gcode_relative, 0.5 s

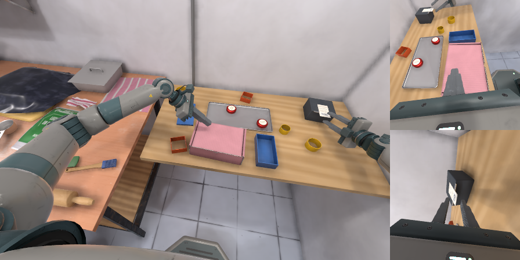R 812 -545 86, 90 25 -35, -37 4 -93, 35. L 642 43 128, 8 -69 -72, -99 -11 0, 0. Base. Head 10 51. Camera 131 11 710, 62 11 -78, 17 -98 0

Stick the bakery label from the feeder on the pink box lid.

T1 G91 G1 X11.3 Y0.6 Z-2.4
